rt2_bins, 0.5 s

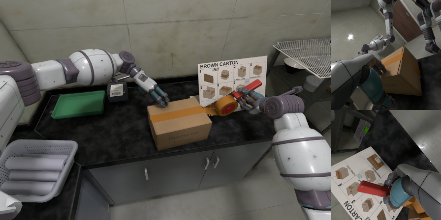R 861 -114 194, 75 66 -6, 13 -24 -96, 16, tips 14 42 152, 31 74 153, 6 82 155. L 714 285 133, 7 -40 -91, 36 86 -36, 90, tips 21 -2 153, 30 -113 155, 5 -113 154. Base. Head 20 46. Camera 156 27 701, 65 24 -72, 35 -94 0

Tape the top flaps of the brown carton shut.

0 118 142 164 86 98 132 252 130 129 128 128 128 128 128 128 128 128 128 128 128 128 128 93 128 128 128 128 128 128 128 128 128 128 128 128 128 128
